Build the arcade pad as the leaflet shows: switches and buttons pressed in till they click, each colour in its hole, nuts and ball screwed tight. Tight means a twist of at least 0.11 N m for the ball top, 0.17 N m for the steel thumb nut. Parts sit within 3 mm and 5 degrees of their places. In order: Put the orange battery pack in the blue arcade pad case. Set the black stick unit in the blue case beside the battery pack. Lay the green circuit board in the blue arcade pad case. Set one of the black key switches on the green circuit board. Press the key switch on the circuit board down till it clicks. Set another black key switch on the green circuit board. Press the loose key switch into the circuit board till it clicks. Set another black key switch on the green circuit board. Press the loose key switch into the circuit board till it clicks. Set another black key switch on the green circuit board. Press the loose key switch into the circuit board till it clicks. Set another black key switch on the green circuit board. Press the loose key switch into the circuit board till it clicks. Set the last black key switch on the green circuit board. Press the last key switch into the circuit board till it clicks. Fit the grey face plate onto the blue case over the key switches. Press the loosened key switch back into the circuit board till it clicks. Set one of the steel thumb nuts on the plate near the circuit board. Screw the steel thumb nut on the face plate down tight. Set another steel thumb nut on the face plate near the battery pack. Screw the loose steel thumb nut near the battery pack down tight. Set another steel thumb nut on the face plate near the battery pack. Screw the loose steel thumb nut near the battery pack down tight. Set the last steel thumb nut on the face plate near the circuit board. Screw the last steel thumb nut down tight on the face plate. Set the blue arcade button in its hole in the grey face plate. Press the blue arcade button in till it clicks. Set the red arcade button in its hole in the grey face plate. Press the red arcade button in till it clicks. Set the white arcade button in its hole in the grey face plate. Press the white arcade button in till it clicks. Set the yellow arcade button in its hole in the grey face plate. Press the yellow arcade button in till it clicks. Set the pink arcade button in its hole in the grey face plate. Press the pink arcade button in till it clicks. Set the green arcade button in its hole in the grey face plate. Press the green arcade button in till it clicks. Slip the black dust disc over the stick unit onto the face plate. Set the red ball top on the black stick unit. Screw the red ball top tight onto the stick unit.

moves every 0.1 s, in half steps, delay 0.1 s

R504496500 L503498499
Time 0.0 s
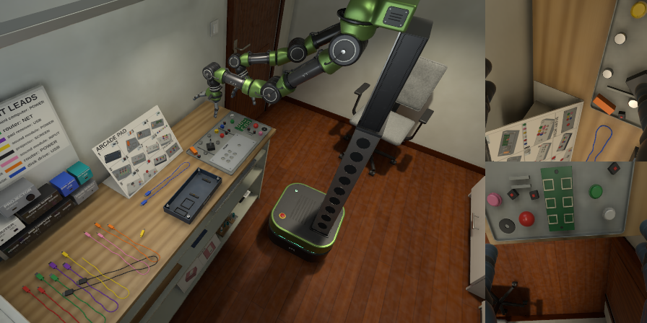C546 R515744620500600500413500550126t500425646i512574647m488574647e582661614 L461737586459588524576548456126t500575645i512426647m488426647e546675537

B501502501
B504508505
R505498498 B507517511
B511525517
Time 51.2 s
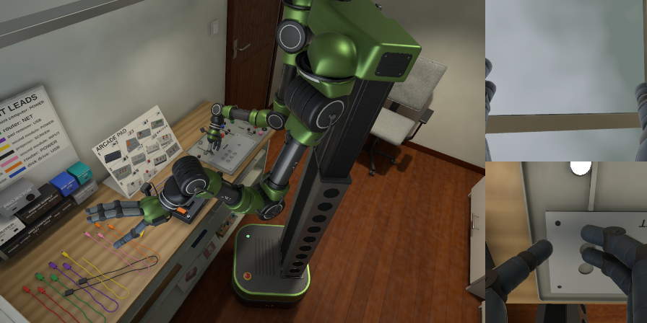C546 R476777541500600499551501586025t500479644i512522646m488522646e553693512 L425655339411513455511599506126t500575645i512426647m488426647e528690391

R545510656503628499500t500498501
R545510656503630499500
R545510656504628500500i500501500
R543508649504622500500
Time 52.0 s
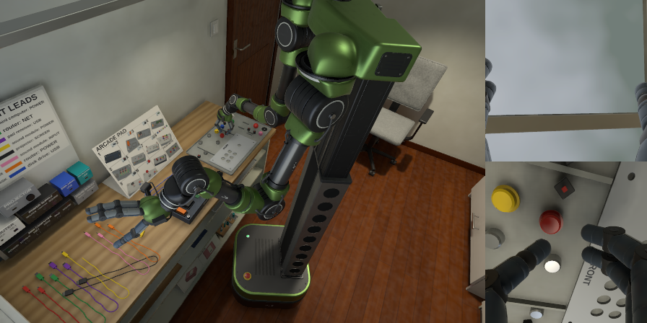C546 R488780587500600499596500472028t500477646i512522647m488522647e550693516 L425655340411513455511599506126t500575645i512426647m488426647e528690391

R507500528503522499500
hold
R503500504
hold
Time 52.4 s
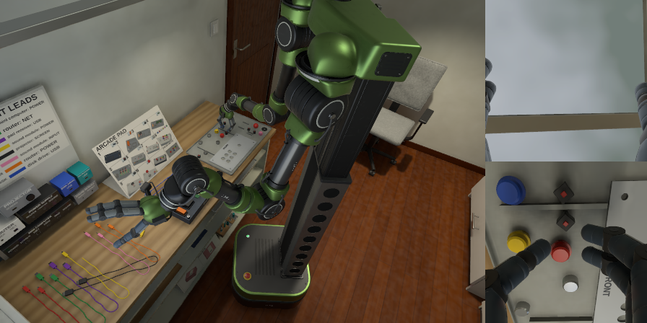C546 R490780594500600500589500454028t500477646i512522647m488522647e549693518 L425655340411513455511599506126t500575645i512426647m488426647e528690391

hold
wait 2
R501520498
R501540498500498500500
R501554498
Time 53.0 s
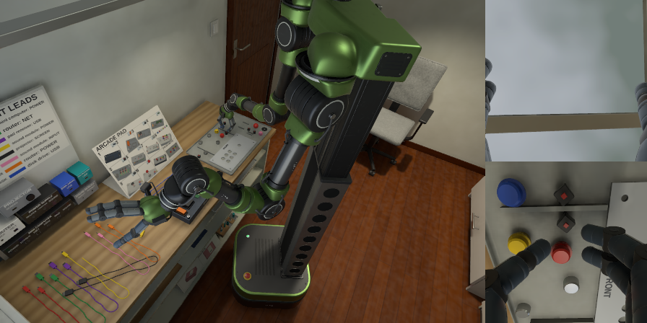C546 R490781594500600500589500454028t500477646i512522647m488522647e549693518 L425655340411513455511599506126t500575645i512426647m488426647e528690391

R500554500
R503540499
R503522499
hold
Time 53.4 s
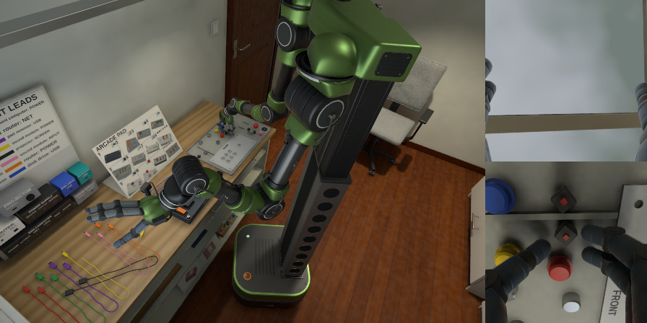C546 R490789594500600500589500455028t500477646i512522647m488522647e546692522 L425655340411513455511599506126t500575645i512426647m488426647e528690391

hold
hold
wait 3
Rt500509500i500492500m500491500
Rt500503500i500499500m500499500
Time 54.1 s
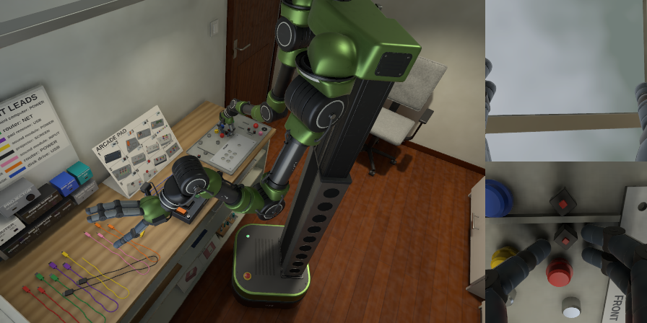C546 R490790594500600500589500455028t500477646i512522647m488522647e546692522 L425655340411513455511599506126t500575645i512426647m488426647e528690391

Rt500505498i500496499m500496499
Rt500506500i500495500m500494500
Rt500505500i500495500m500495500
Rm500496500
